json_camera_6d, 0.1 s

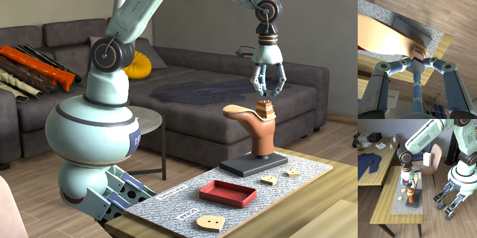R 276 -89 1647, 1 96 28, 80 -18 58, 29, tips 0 -22 146, 18 10 146, -21 12 147. Base. Camera 636, -1 -96 -28
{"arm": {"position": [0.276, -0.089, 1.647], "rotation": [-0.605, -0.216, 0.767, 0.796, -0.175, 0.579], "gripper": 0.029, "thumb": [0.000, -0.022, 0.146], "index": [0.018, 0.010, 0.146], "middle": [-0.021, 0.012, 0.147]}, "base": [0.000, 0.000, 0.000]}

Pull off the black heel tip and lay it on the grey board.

{"arm": {"position": [0.297, -0.095, 1.640], "rotation": [-0.569, -0.223, 0.791, 0.822, -0.166, 0.545], "gripper": 0.014, "thumb": [0.000, -0.012, 0.142], "index": [0.005, 0.003, 0.140], "middle": [-0.005, 0.002, 0.140]}, "base": [0.000, 0.000, 0.000]}
